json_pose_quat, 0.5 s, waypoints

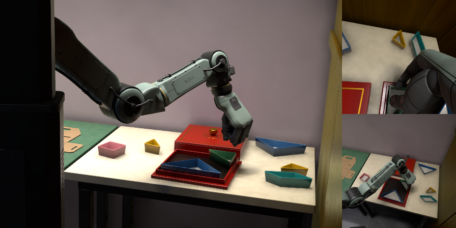R 451 -602 92, 38 10 -92, -65 -68 -34, 5, tips 20 39 149, 21 73 150, 8 52 89, -13 49 80. Base. Camera -1173 -242 609, 96 -10 -26, -9 -100 4
{"arm": {"position": [0.451, -0.602, 0.092], "rotation": [0.122, -0.903, 0.379, -0.160], "gripper": 0.005, "thumb": [0.020, 0.039, 0.149], "index": [0.021, 0.073, 0.150], "middle": [0.008, 0.052, 0.089], "ring": [-0.013, 0.049, 0.080]}, "base": [0.000, 0.000, 0.000]}

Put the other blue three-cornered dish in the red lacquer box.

{"arm": {"position": [0.463, -0.629, 0.093], "rotation": [0.042, -0.762, 0.594, -0.255], "thumb": [0.019, 0.038, 0.148]}}
